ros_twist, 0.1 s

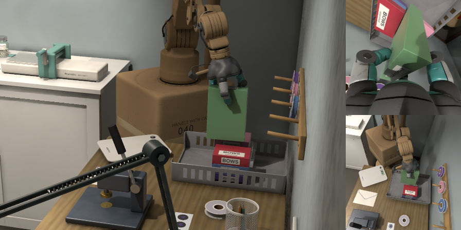R 522 -154 249, 18 18 -97, -71 70 0, 40, tips 0 -36 119, 23 13 117, -24 14 117. Camera 1808 -1233 821, -77 52 -36, 55 83 3

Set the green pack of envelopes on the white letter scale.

twist: {linear: {x: -0.026, y: -0.015, z: -0.001}, angular: {x: 0.00, y: 0.01, z: -0.04}}
gripper: {position: 0.025}
thumb: {thumb_x: 0.000, thumb_y: 0.000, thumb_z: 0.000}
index: {index_x: 0.000, index_y: -0.010, index_z: 0.000}
middle: {middle_x: 0.000, middle_y: 0.000, middle_z: 0.000}
